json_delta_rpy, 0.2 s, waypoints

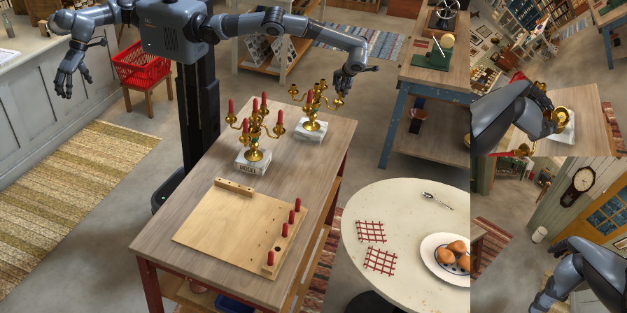R 606 -26 424, 0 0 -100, 100 0 0, 96, tips 17 -13 122, 29 106 123, 6 107 125, -18 107 121. L -98 767 274, 5 -1 -100, 77 64 3, 19, tips 17 -28 123, 25 -62 125, 6 -63 124, -14 -42 57. Base. Camera 1508 1141 1205, -68 -38 -63, -49 87 0

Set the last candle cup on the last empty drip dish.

{"right": {"position": {"x": 0.4, "y": 0.1, "z": -0.3}, "rotation": {"roll": -0.1, "pitch": 0.0, "yaw": 0.0}, "thumb": {"thumb_x": 0.0, "thumb_y": 0.1, "thumb_z": 0.0}}, "left": {"position": {"x": -12.8, "y": -7.2, "z": -8.2}, "rotation": {"roll": -0.2, "pitch": -0.7, "yaw": 4.5}, "grip": 0.04, "thumb": {"thumb_x": 1.8, "thumb_y": -17.5, "thumb_z": -5.1}, "index": {"index_x": -1.0, "index_y": 9.7, "index_z": -3.1}, "middle": {"middle_x": 0.0, "middle_y": 9.7, "middle_z": -3.8}, "ring": {"ring_x": 0.2, "ring_y": 0.7, "ring_z": 0.4}}, "base": {"forward": -0.1, "left": 0.0, "turn_left": 0.0}}
